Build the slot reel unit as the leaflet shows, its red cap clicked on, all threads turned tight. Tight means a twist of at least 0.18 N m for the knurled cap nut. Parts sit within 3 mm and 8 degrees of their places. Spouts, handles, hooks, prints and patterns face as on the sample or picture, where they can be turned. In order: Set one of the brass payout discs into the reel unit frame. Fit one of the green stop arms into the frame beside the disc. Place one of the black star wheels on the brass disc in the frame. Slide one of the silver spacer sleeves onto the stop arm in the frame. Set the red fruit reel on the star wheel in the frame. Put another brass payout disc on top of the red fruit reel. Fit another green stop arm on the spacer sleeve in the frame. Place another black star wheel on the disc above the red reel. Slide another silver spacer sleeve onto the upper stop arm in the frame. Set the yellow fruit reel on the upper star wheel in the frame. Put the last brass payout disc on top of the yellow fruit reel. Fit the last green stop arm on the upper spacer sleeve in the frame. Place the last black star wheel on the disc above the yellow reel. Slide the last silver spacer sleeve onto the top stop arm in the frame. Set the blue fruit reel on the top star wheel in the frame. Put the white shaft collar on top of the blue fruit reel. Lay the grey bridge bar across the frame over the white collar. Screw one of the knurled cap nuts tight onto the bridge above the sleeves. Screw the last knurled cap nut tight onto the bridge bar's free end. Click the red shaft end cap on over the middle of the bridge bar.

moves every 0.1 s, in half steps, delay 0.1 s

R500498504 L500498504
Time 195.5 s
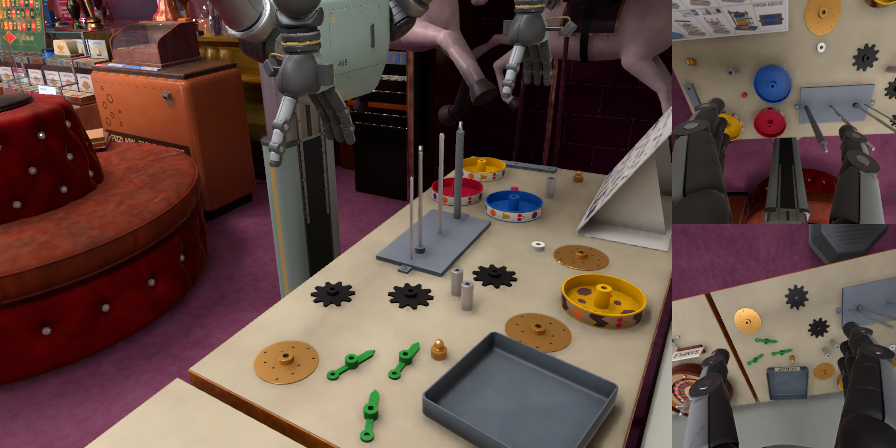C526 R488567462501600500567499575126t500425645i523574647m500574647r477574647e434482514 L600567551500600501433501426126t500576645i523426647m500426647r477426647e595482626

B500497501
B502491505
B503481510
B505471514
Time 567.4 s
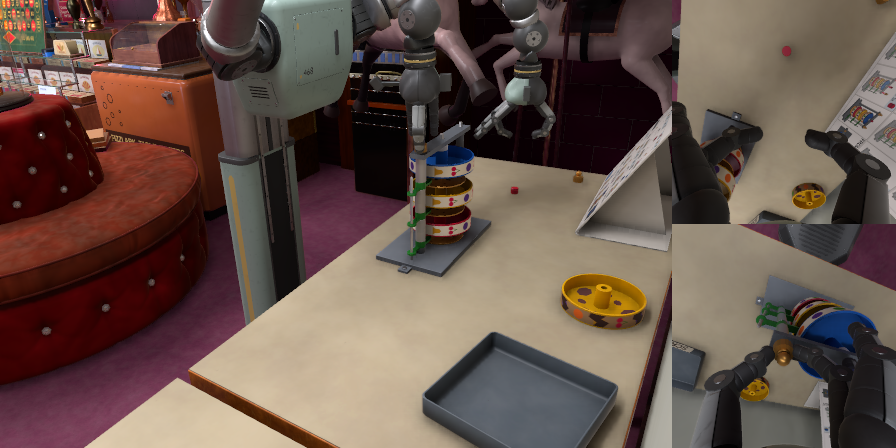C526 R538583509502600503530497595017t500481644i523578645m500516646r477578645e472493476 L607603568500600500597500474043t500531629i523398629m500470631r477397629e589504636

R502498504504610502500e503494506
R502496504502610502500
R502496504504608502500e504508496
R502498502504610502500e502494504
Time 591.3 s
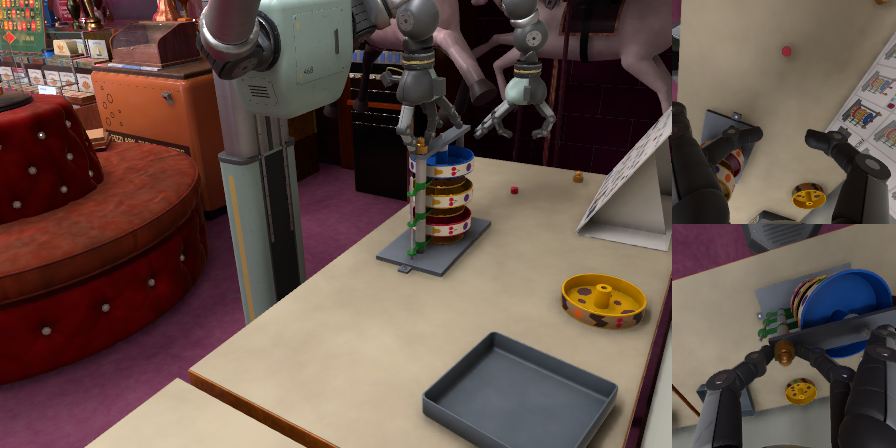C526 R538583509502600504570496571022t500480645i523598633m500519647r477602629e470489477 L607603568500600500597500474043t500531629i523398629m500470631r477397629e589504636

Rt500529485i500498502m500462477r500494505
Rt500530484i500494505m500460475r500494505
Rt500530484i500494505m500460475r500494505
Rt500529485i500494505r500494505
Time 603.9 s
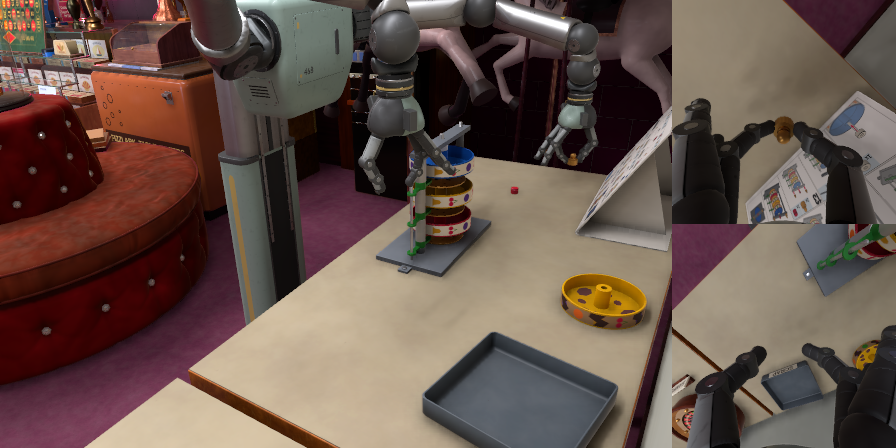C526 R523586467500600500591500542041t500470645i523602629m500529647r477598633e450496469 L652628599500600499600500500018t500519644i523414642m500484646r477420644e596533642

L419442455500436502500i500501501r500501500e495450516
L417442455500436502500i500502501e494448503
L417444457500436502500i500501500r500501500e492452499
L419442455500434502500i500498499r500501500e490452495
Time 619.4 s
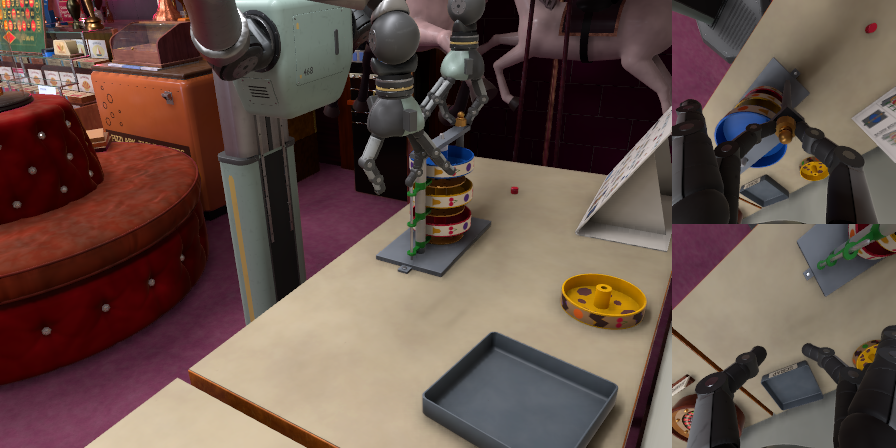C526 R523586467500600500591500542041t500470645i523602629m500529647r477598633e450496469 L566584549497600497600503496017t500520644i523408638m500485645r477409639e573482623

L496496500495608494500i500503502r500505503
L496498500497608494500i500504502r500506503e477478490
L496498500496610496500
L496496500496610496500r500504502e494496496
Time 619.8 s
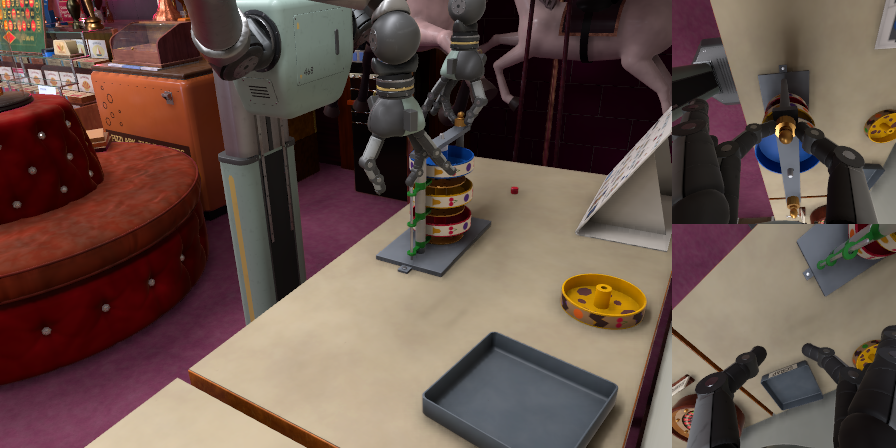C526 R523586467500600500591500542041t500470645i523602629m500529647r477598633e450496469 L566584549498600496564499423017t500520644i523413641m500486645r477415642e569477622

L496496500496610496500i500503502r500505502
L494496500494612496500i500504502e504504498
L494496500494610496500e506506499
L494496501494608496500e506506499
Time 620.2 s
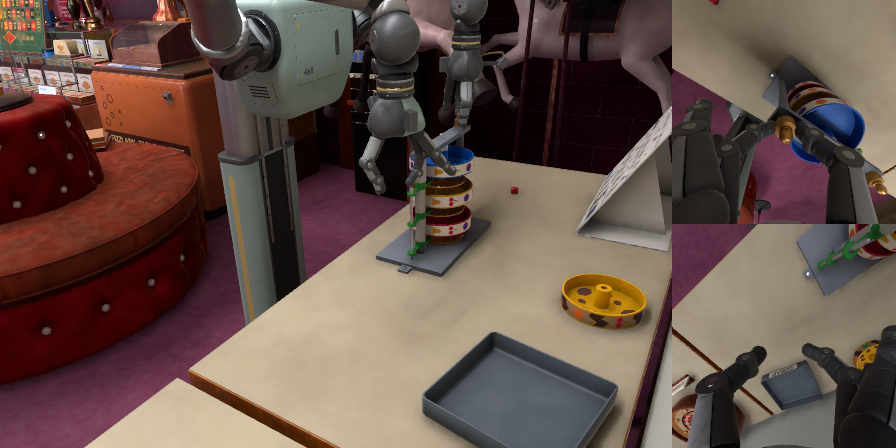C526 R523586467500600500591500542041t500470645i523602629m500529647r477598633e450496469 L567584549497600497486496401017t500520644i523417643m500485645r477420644e568476622

L494496501494610496500
L494496501496608496500i500502501r500501501e502504496
L492496501496610496500
L494496501496610496500e504506498
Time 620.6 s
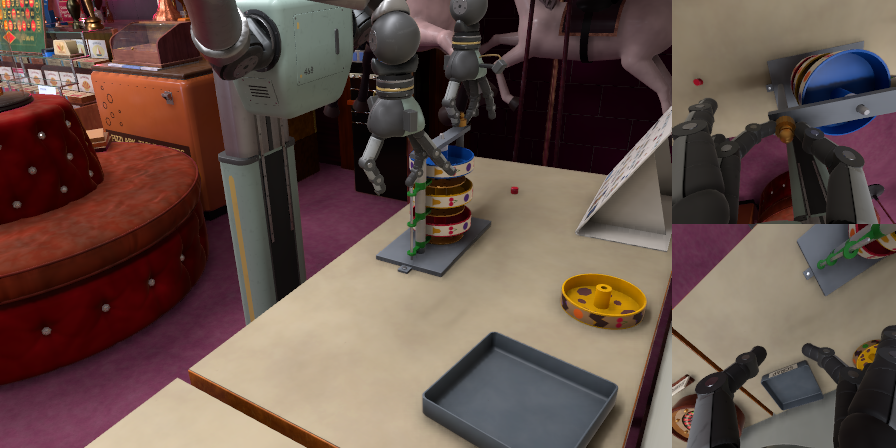C526 R523586466500600500591500542041t500470645i523602629m500529647r477598633e450495469 L567584549498600497417496444017t500520644i523420644m500485645r477421645e568476622

L494496503496610496500
L494496503496612496500
L494496503496600498500
L496496504498562500500
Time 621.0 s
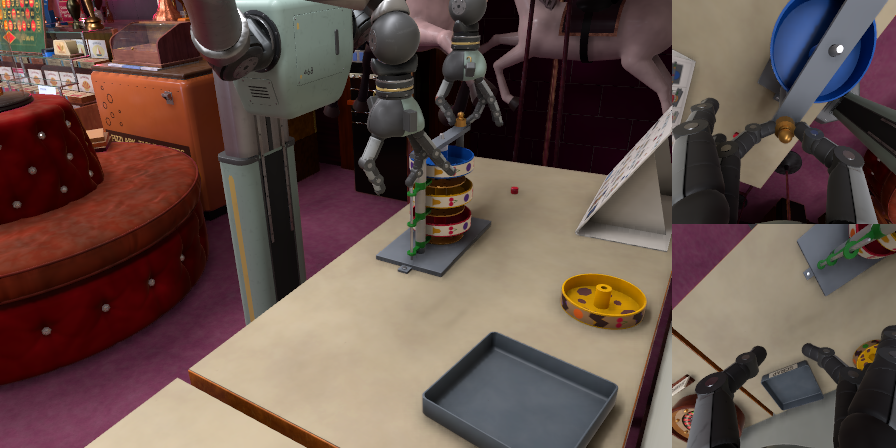C526 R523586466500600500591500542041t500470645i523602629m500529647r477598633e450496469 L567584548498600496403499524017t500520644i523421645m500485646r477422645e566475621

hold
hold
L496496504500500500500
Lt500486495m500520492
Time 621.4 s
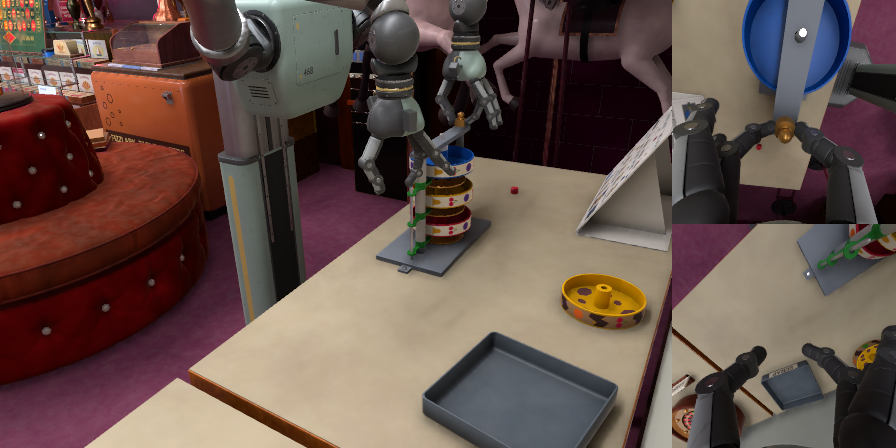C526 R523586466500600500591500542041t500470645i523602629m500529647r477598633e450496469 L566584548497600496413500550017t500520644i523421645m500485646r477422645e565474621

Lt500495499m500507498
L498494504t500501500m500501500
Lm500500499
L498496504t500501499m500500499
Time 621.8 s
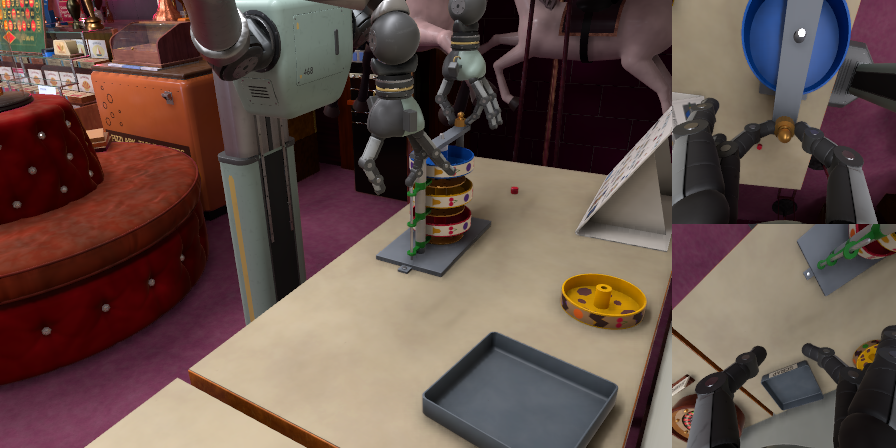C526 R523586467500600500591500542041t500470645i523602629m500529647r477598633e450496469 L566583548498600496414500550019t500520645i523421645m500483646r477422645e564473621

L496498504m500500499
L496500506500492500500t500503500m500499500
L498500506502452502500t500507500i500492496m500493499r500492496
L500498506502412504500i500486492m500493500r500486492
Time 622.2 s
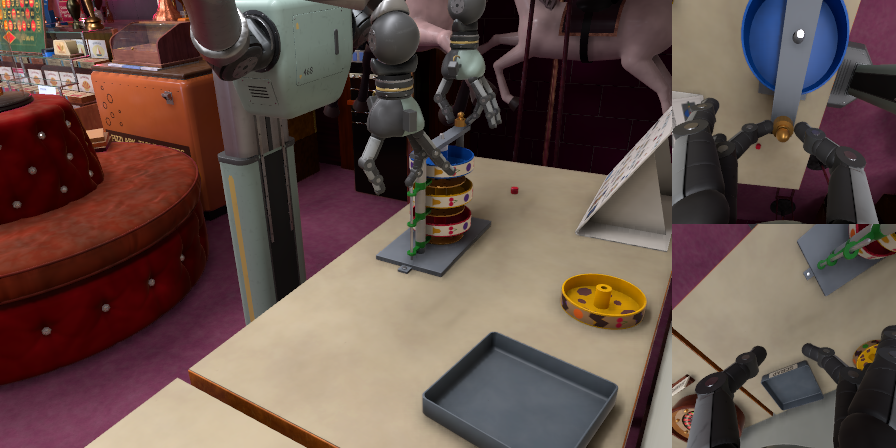C526 R523586466500600500591500542041t500470645i523602629m500529647r477598633e450496469 L566583548498600496412500548024t500522644i523421645m500480646r477422645e564473621

L500500504502394504500i500486492m500493500r500486492
L502500504503390506500i500489492m500497500r500487491
L500498504503392506500i500492493r500488491e520520502
L500498504504390504500i500496496m500501500r500490492
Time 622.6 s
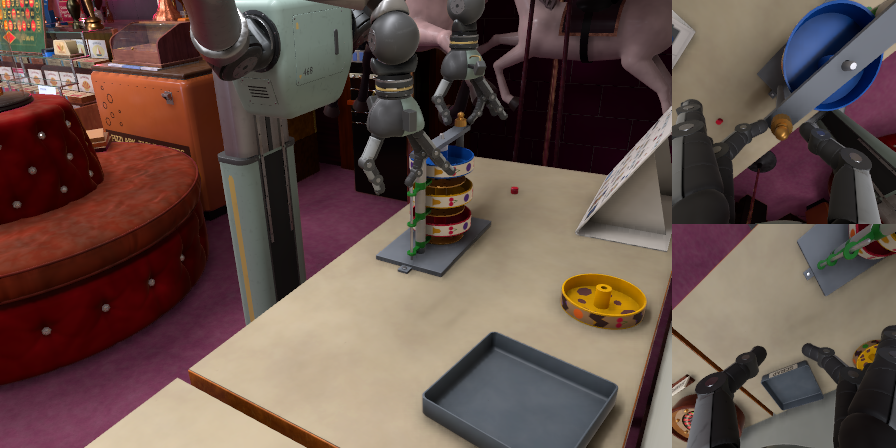C526 R523586467500600500591500542041t500470645i523602629m500529647r477598633e450496469 L566583549497600496403496476037t500528644i523406636m500473646r477408637e570478622

L498498506504392504500t500500501i500495496
L498500506504392504500
L498500504504388504500i500495496e516518499
L500500504502390504500r500499499
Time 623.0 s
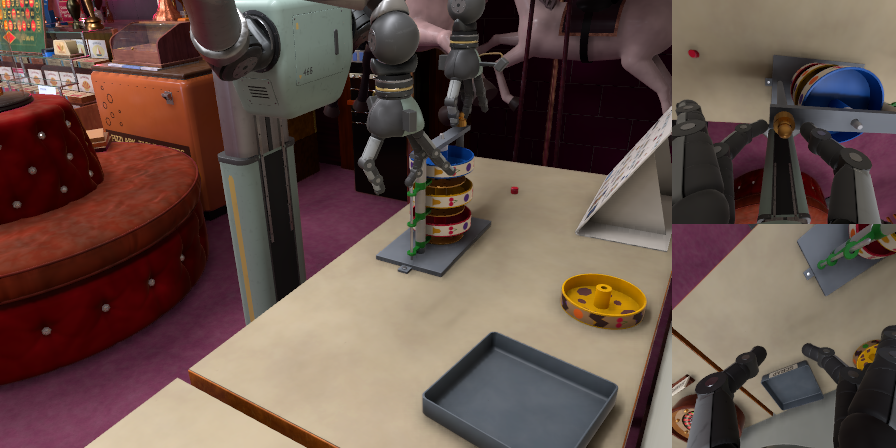C526 R523586466500600500591500542041t500470645i523602629m500529647r477598633e450496469 L566583549497600497453496412037t500528645i523404635m500474646r477398630e574483623

L498498504502392504500i500496497
L498498504503390506500i500496496
L498498502503390506500i500496496e512518495
L498500502504392504500
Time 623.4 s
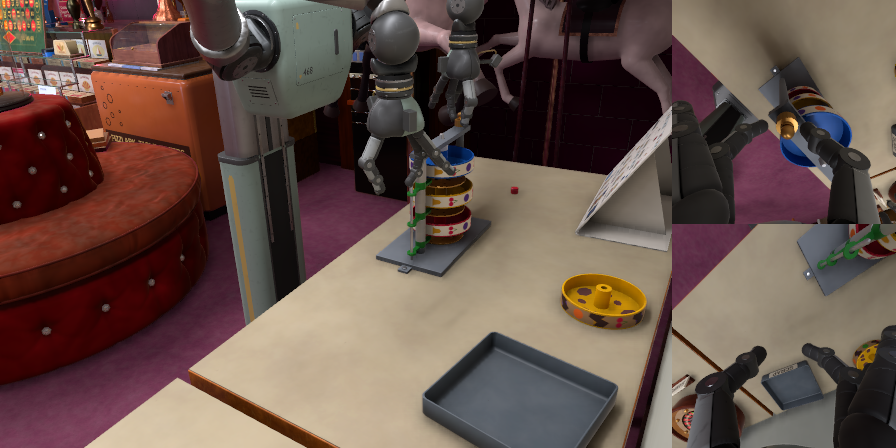C526 R523586467500600500591500542041t500470645i523602629m500529647r477598633e450496469 L565583549497600496535497406036t500528645i523401632m500474646r477398629e578487624

L498500502504390504500
L498498502504390504500
L498498502504392504500e510516497
L498498502501392506500
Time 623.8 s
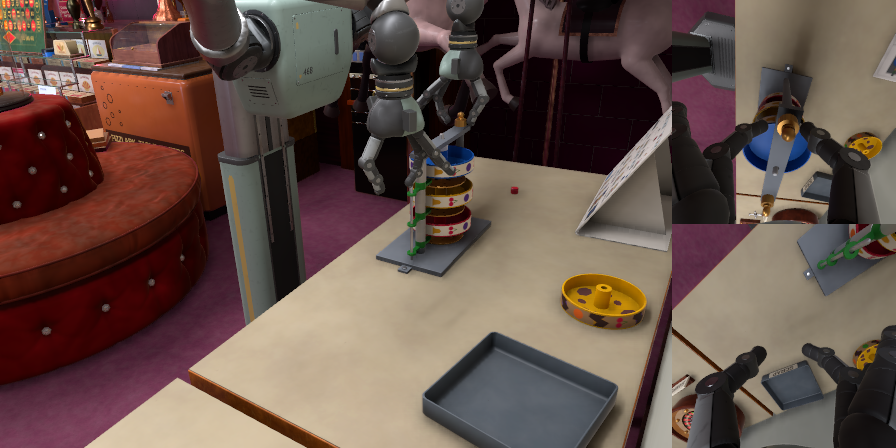C526 R523586467500600500591500542041t500470645i523602629m500529647r477598633e450496469 L565583549498600497593501463036t500528645i523398629m500474646r477397629e581491623

L500498502501390506500e500502498
L500498500504390504500e494494496
L498498500504390504500
L498500502503390506500e500500496
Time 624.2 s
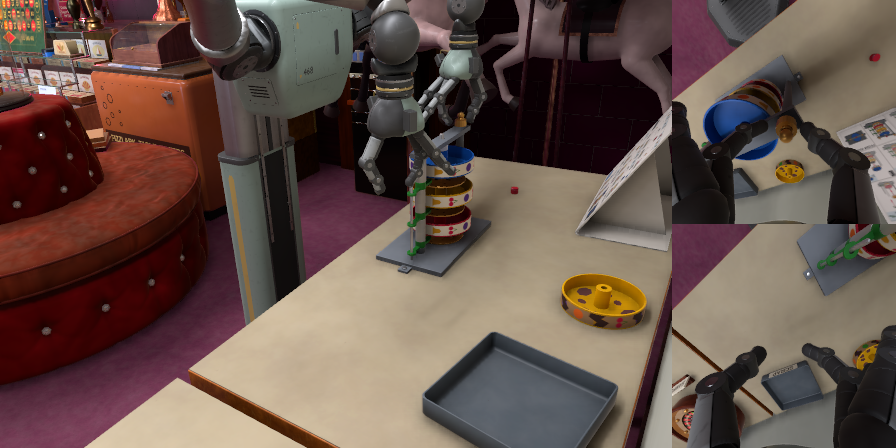C526 R523586467500600500591500542041t500470645i523602629m500529647r477598633e450496469 L565583549498600496590504544036t500528645i523398629m500474646r477397629e581492623

L502500502503388506500e498496498
L502498502504390504500
L500500504502392504500e498500498
L500498504502392504500
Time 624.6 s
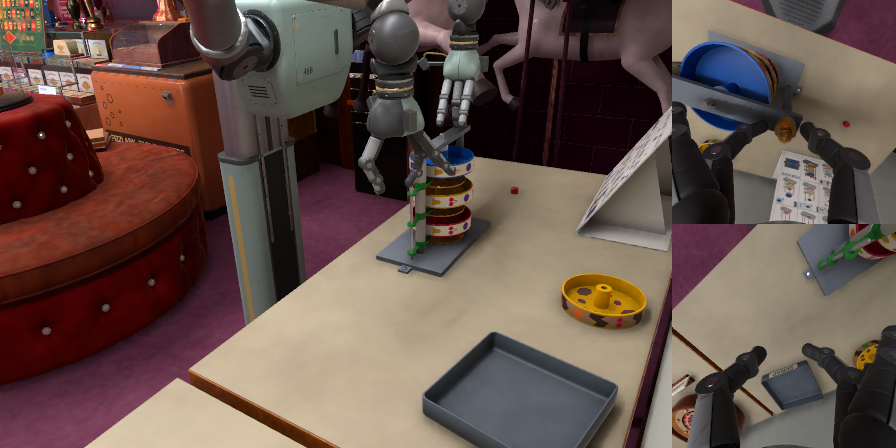C526 R523586467500600500591500542041t500470645i523602629m500529647r477598633e450496469 L565583548497600497527504596036t500528645i523398629m500474646r477397629e582493623

L500498504504390504500e504508498
L500498502504398504500
L500498502502438502500
L500500502500478502500
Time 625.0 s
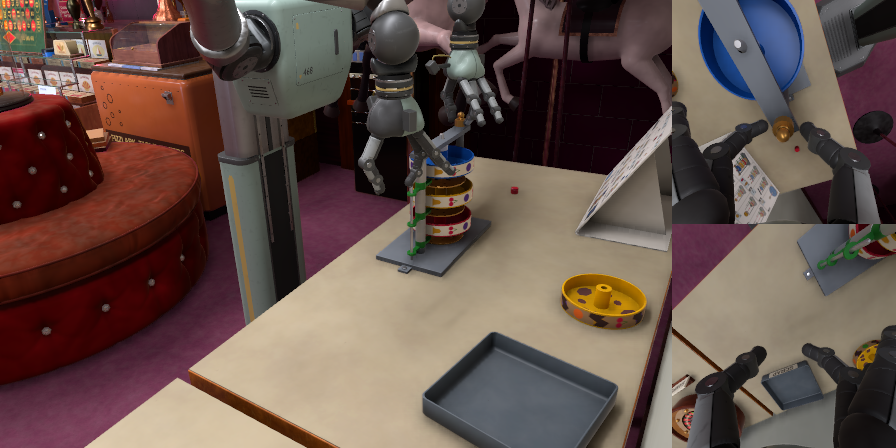C526 R523586467500600500591500542041t500470645i523602629m500529647r477598633e450496469 L566583548498600497449502586036t500528645i523398629m500474646r477397629e582494622

hold
hold
L500500504498504498500t500497500m500501501
L502502504498506498500t500494500m500504501
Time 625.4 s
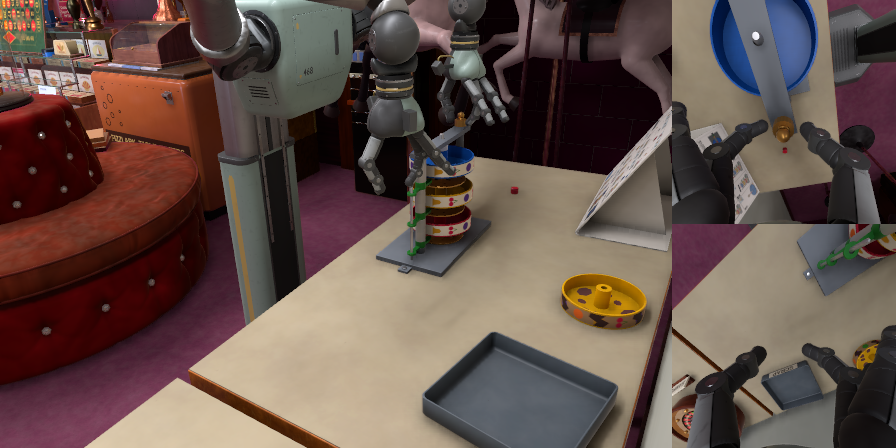C526 R523586467500600500591500542041t500470645i523602629m500529647r477598633e450496469 L566583548497600497441501581036t500528645i523398629m500474646r477397629e583495623

Lm500505500
L502500502500502500500t500494500m500506500
Lt500494500m500506500
L498498502500508500500t500494500m500505500
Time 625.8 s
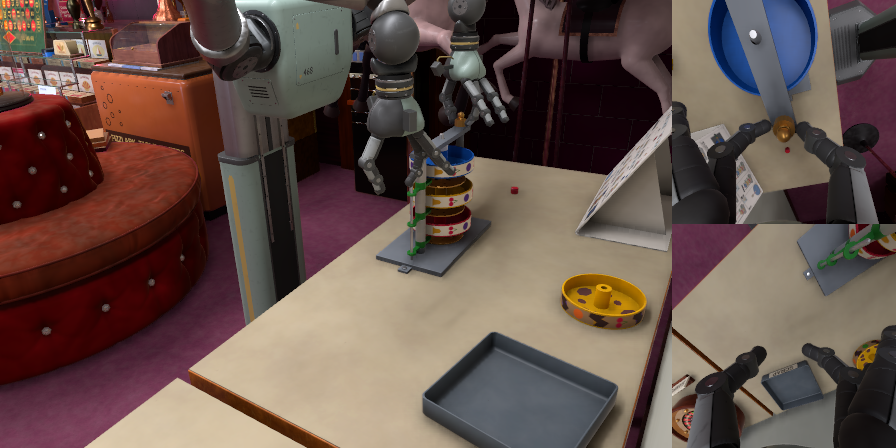C526 R523586467500600500591500542041t500470645i523602629m500529647r477598633e450496469 L566584548498600496443502582027t500523645i523398629m500478647r477397629e583495623

L498498502498546498500t500500499m500506500
L498498502496588496500t500495498m500507498e490484499
L498500502496604496500t500488495i500503503m500517493r500504504
L498500504496608496500t500480492i500506505m500525488r500506505e488480497
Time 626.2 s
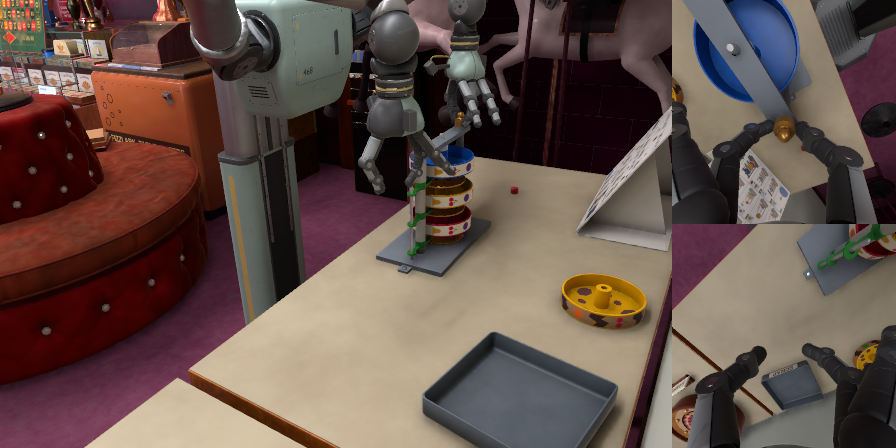C526 R523586467500600500591500542041t500470645i523602629m500529647r477598633e450496469 L566584548498600496476504597021t500521645i523398629m500482647r477397629e582493623

L498498504497610494500t500479491i500506505m500527486r500506505
L498498504497608494500t500480492i500506505r500506505
L498496502497608494500i500506505r500506505e484482497
L498496502496608496500i500507505r500507505
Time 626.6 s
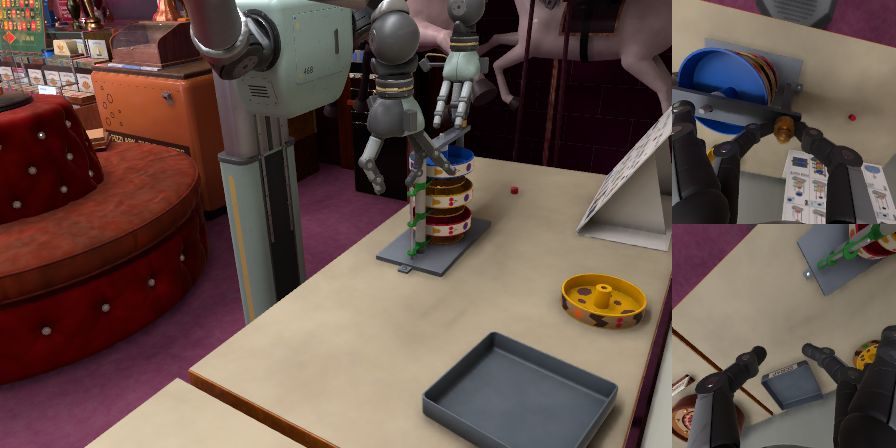C526 R523586467500600500591500542041t500470645i523602629m500529647r477598633e451495469 L566584549498600496555505583017t500519644i523404634m500484646r477403634e579489623

L496496502496610496500i500507505r500507505
L496496504497608494500i500507504e482478495
L496496504497608494500i500506504r500504503
L496496504497608494500
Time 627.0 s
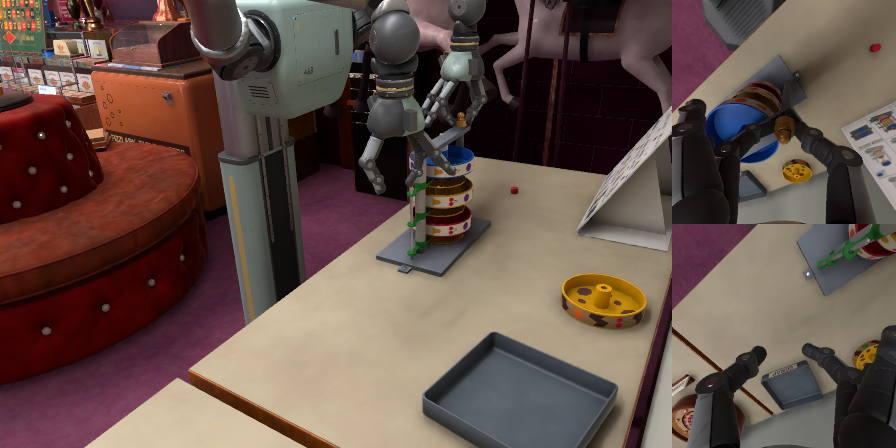C526 R523586467500600500591500542041t500470645i523602629m500529647r477598633e450496469 L566584549498600496599503515017t500519645i523411640m500484646r477411640e576485623

L496496504497610494500i500505502m500526487r500501500e480480494
L496496504498610496500i500502501r500499499
L496496504498608496500
L498496504497610494500i500503501m500525488e478480494
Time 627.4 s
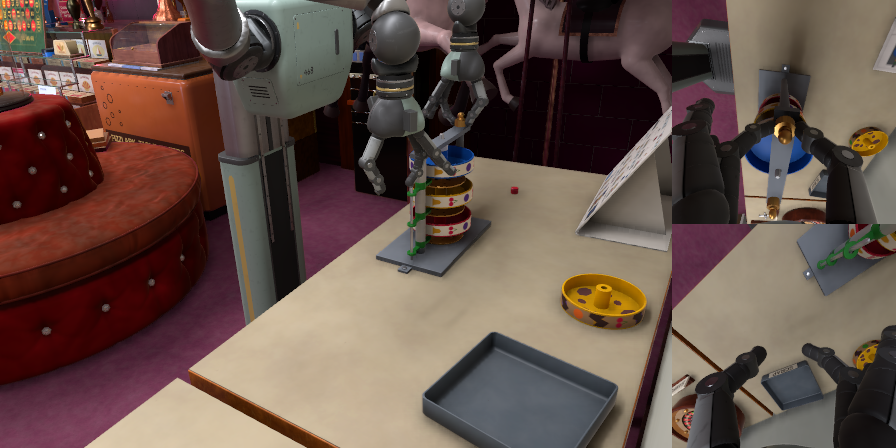C526 R523586467500600500591500542041t500470645i523602629m500529647r477598633e450496469 L566584549498600496579499438017t500520645i523417643m500485646r477415642e572480623

L496496504497610494500
L496496504496610496500
L498496504496608496500t500479491i500503501e498498498
L498496504496612496500e506506499
